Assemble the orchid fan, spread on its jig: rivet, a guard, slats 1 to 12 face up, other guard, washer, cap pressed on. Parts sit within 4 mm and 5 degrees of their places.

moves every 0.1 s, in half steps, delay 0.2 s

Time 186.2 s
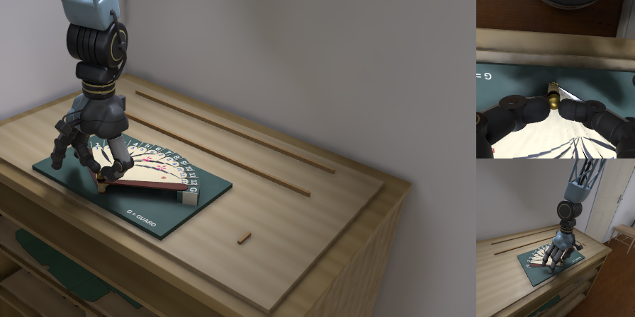C532 R446656482497600499417498556008t500482658i530594676m500513660r470596676e435478448

Rt500498500i500517491r500519489
Ri500517490r500522486
Ri500515489r500515489
Rt500501500i500514490m500499500r500511492
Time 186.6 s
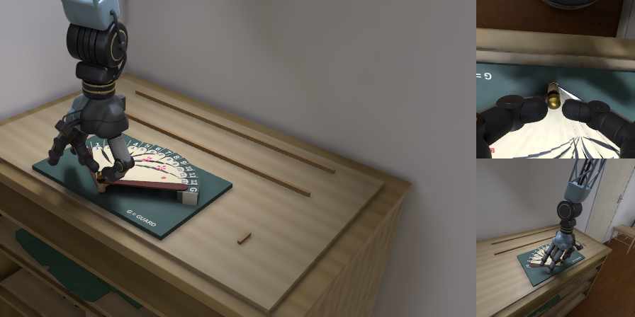C532 R446656482497600499417498556015t500479658i530608670m500517660r470609668e435478448

R501496498502500501500i500510492m500499500r500507495
R502488496508500502500i500507495r500504496
R502484496t500504500m500496500
R501486498t500505500m500495500
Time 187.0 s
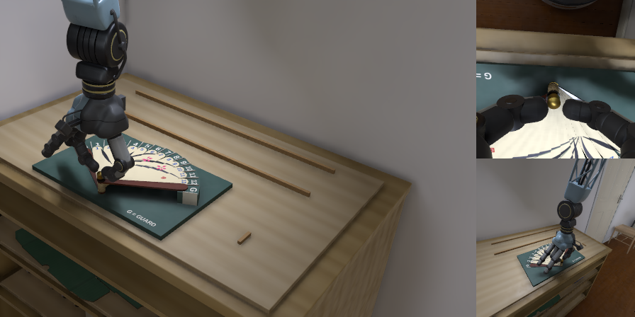C532 R446656482497600500417497556014t500480658i530622659m500517660r470624657e436478448

R497494501502500501500m500495500
Rt500504500m500495500
R501502498t500504500m500495500
R501504498t500504500m500495500
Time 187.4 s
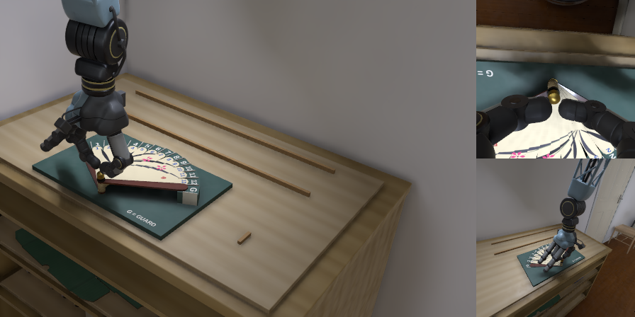C532 R446654482496600503417495556006t500484658i530624658m500513660r470619662e436476443

R500508500t500504500
R500512500t500500499m500499499
R500514500t500505497i500499501m500491495r500504497
R500520500t500506496i500494505m500488493r500498501
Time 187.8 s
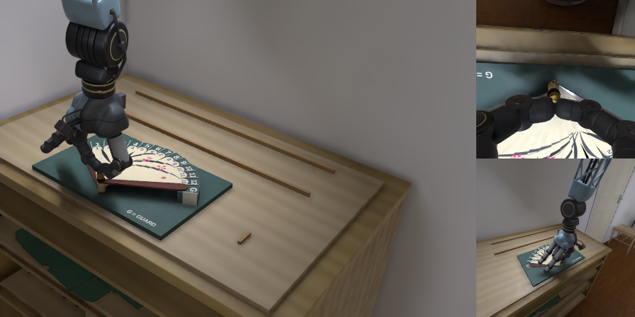C532 R446655482496600503417495556000t500488658i530624658m500509661r470619662e437477443

R498522499t500512493i500493506m500479487r500497503
R498526499t500516491i500491507m500474482r500493506
R498528499i500492506r500492506
R500528500i500493505m500474485r500492506
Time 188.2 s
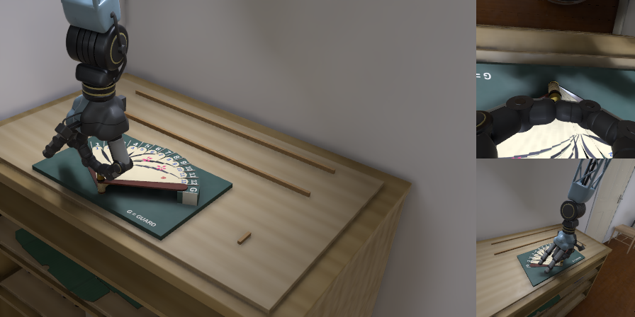C532 R446656482496600503417495556000t500490655i530618663m500507657r470618663e438478445

Rt500514494i500492505
R498528499i500493505
Rt500496505i500515488m500502505r500517486
Rt500499505m500500505
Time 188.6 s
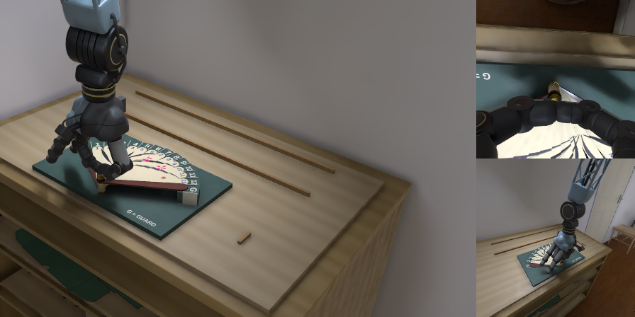C532 R447656482496600503417495556000t500491653i530609669m500507655r470608670e438478446

hold
R498524499t500499505r500508493
R498516499m500500505
R498508499
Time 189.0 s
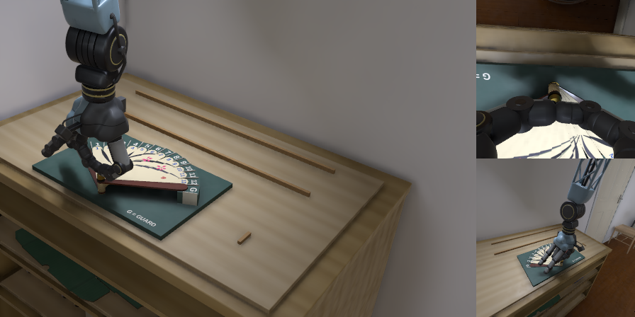C532 R446657482497600503417495556000t500490653i530624658m500507655r470619662e437478446

R498498499
R500492500t500493504m500507504r500505496
R500490500t500490502m500510502
R500492500t500491502r500503497
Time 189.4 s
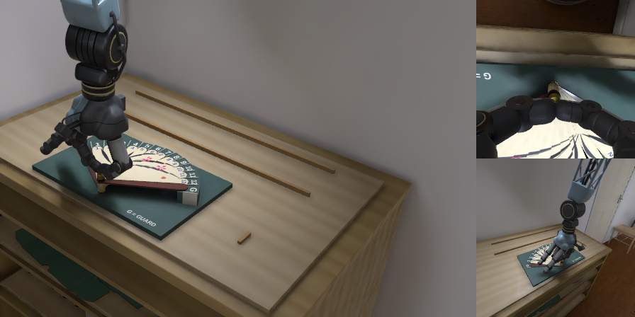C532 R446655482496600503417495556000t500489656i530625657m500508659r470621660e437478445

R500494500t500495500m500506500
R502498501
R502504501t500499500
R500508500
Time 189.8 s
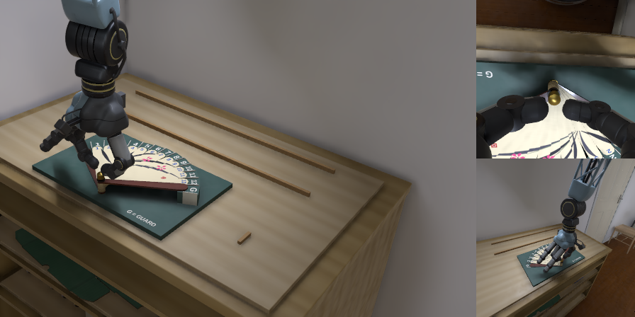C532 R446654482496600503417495556014t500480658i530625657m500518660r470625657e437477443

R500512500
R500514500
hold
hold
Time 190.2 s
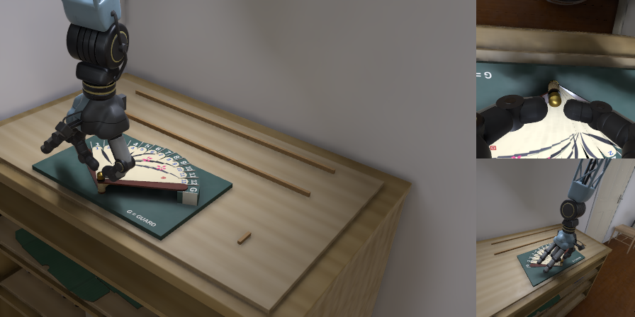C532 R447656482496600503417495556016t500479658i530625657m500519660r470625656e437478444

hold
R500502500
R500502500t500501500
Rt500504500m500496500
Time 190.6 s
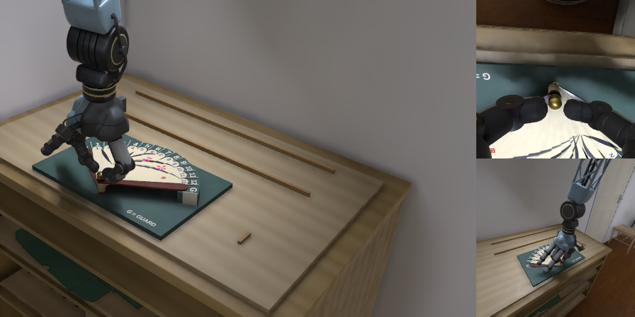C532 R447656482496600503417495556016t500479658i530625657m500519660r470625656e438478445

Rt500505500m500495500
Rt500505500m500495500
Rt500504500m500495500
Rt500499500m500499500
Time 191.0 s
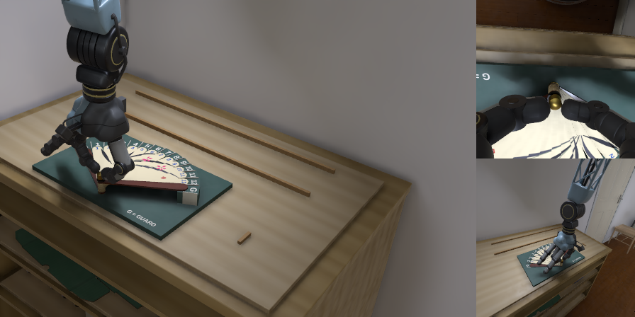C532 R447657482496600503417495556009t500483658i530625657m500515660r470625656e438478445

Rt500500499i500498502m500497498r500498502
Rt500502497i500494505m500494496r500493506
Rt500504497i500493506m500493496r500493506
Ri500493506r500492506
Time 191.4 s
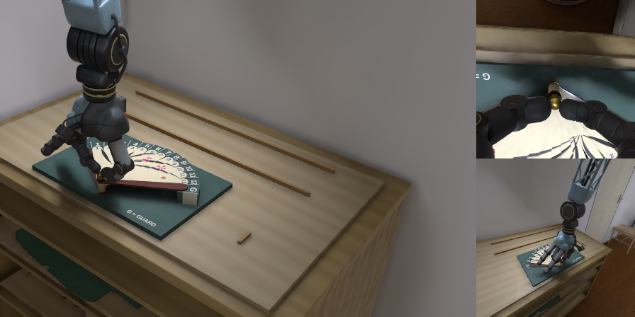C532 R447657482496600503417495556008t500483658i530624657m500514660r470624657e438478445

R500498500t500505498i500492506m500492497r500492506
R500496500i500492506r500492506
R500494500i500492506m500492496r500492505
R500494500t500505497i500492505r500492505
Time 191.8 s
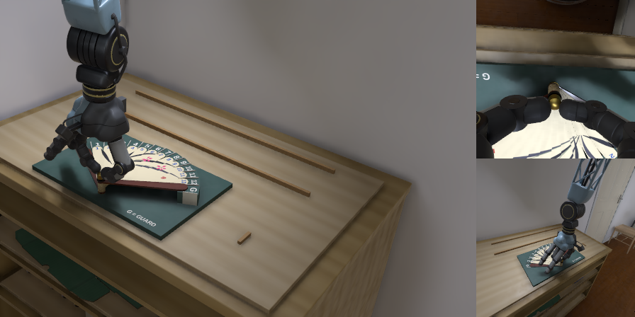C532 R447656482496600503417495556007t500483658i530615665m500514660r470614665e438478445

Rr500492505
Ri500497502r500492505
Ri500495503r500492505
hold
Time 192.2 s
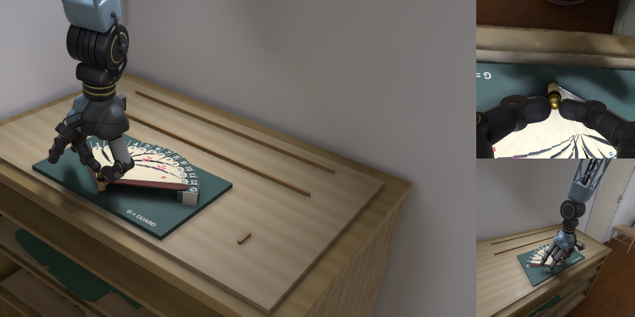C532 R447656482496600503417495556007t500483658i530606671m500513660r470605671e438478444

Ri500498501
R500502500i500499500r500499500
R500506500
Ri500497501
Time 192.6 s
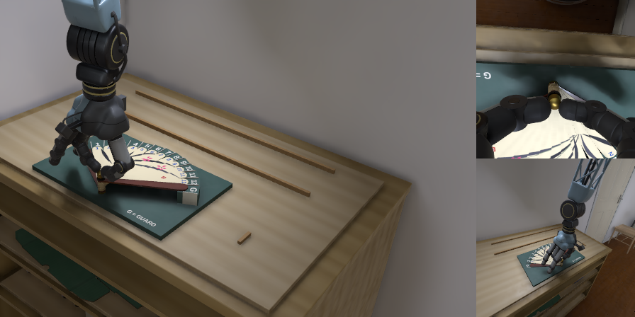C532 R447656482496600503417495556007t500483658i530602673m500513660r470598675e438478444

R500504500t500504498i500498501m500495497r500499500
Rt500501499i500501500m500498499r500500501
Rt500499500m500501500
hold
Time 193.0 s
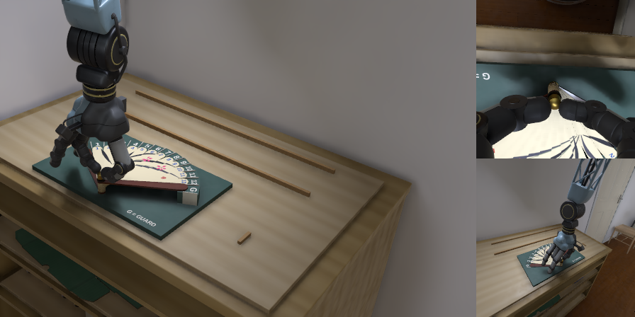C532 R447657482496600503417495556007t500483658i530600674m500514660r470597675e438478445

Rt500498500m500502500r500499500
Rt500498500
Rt500496500i500501499m500504500r500502499
Ri500511492m500505500r500514492
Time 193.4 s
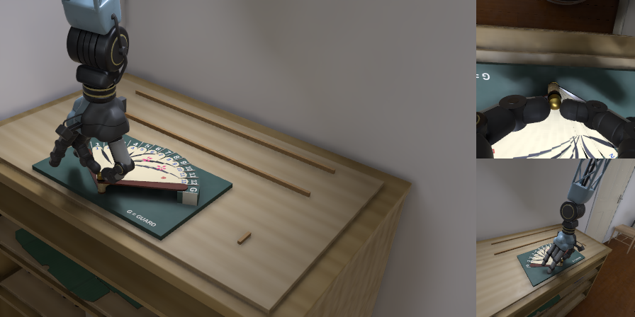C532 R447657482496600503417495556010t500482658i530602673m500515660r470597676e438479445

Ri500517488m500504500r500520487
Ri500516489r500517488
R500496500i500512491r500514489
R500486500t500496500i500507494m500504500r500509493
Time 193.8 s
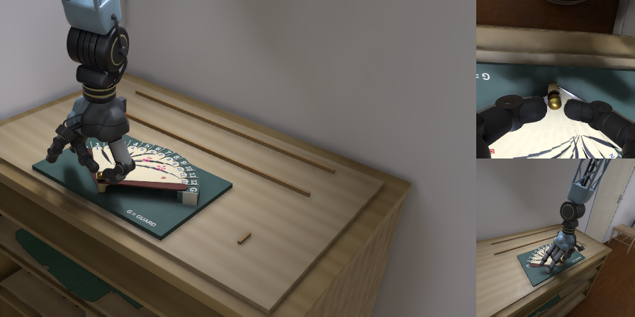C532 R447657482496600503417495556017t500479658i530614665m500519660r470612667e438479445

R500472500t500492500m500507500r500506495
R501452503t500490500i500503498m500510500
R504434506t500491501r500501499e470458455
R506418510t500495500r500503497e464452445
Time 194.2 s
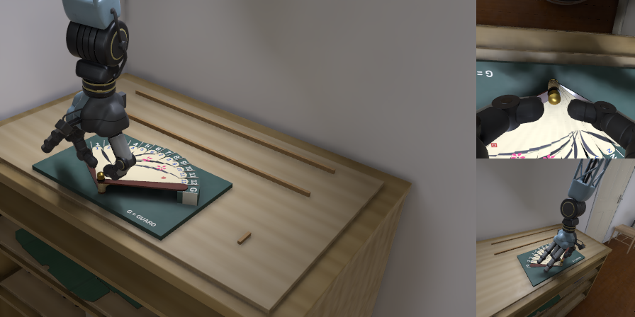C532 R447653482496600503417495556027t500474658i530623658m500524660r470623658e437477443

R509412513e460452444
R510414516
R510426516
R509446513
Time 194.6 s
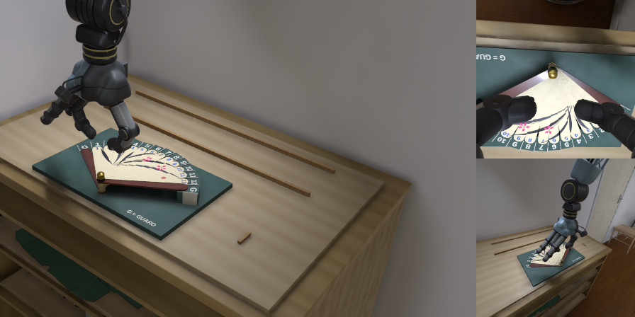C532 R448637484496600503417495556039t500468658i530625657m500530660r470622659e430467433

R506468507
R504486502
hold
hold
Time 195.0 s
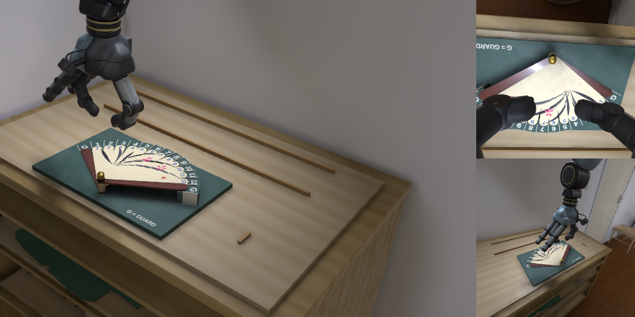C532 R449627486496600503417495556040t500467658i530624657m500530660r470622659e424462427

hold
hold
hold
hold
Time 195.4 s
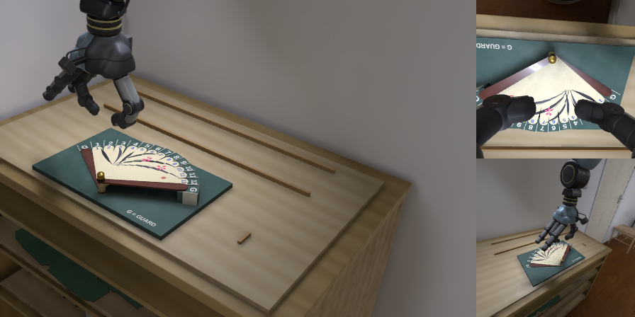C532 R449627486496600503417495556040t500467658i530624657m500530660r470622659e424462426

hold
hold
hold
hold
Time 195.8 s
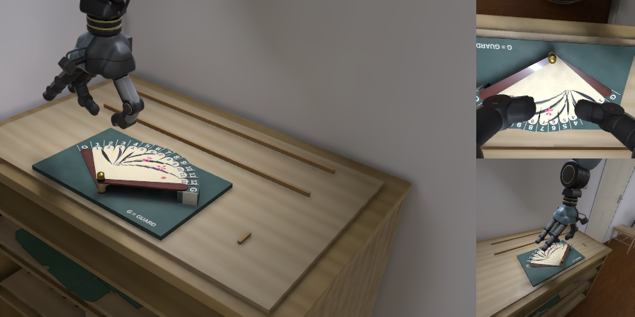C532 R449627486496600503417495556040t500467658i530624657m500530660r470622659e424462426

done
